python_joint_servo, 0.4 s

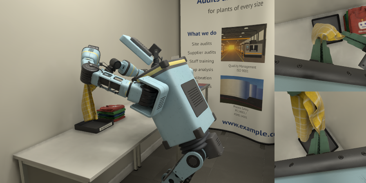R joints 116 24 -64 93 73 -72 -4, 613 -3 338, 50 52 -69, 86 -40 32, 2. L joints 139 21 -80 77 90 -93 33, 607 85 397, 39 -12 -91, -41 -91 -5, 3. Torso joints 396. Base. Camera -530 1349 616, 50 -85 -19, -87 -50 -4
right.servo_j([2.027, 0.412, -1.123, 1.623, 1.271, -1.258, -0.078])
right.gripper.move(0.002)
left.servo_j([2.427, 0.370, -1.402, 1.350, 1.574, -1.617, 0.572])
left.gripper.move(0.003)
torso.move(0.396)
base.move(0.000, 0.000, 0.000)

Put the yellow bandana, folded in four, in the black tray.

right.servo_j([2.085, 0.427, -1.145, 1.636, 1.313, -1.345, -0.147])
right.gripper.move(0.003)
left.servo_j([2.425, 0.393, -1.415, 1.417, 1.568, -1.586, 0.358])
left.gripper.move(0.004)
